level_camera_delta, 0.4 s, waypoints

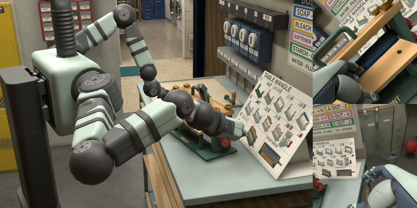R 176 462 932, -6 59 81, 98 18 -6, 57, tips 12 4 104, 20 74 105, 5 74 105, -8 34 55. L 98 634 1387, 24 97 -4, -87 19 -46, 21, tips 11 -19 106, 17 -77 105, 5 -30 61, -11 -77 102. Base. Camera 1605, -1 38 93, 100 3 0

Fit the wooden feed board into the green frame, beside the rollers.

R500500500500500500499t500500500i500500500m499500500r500500500 L504503502500500500485t501484497i500509500m500500501r500506500 B500500500
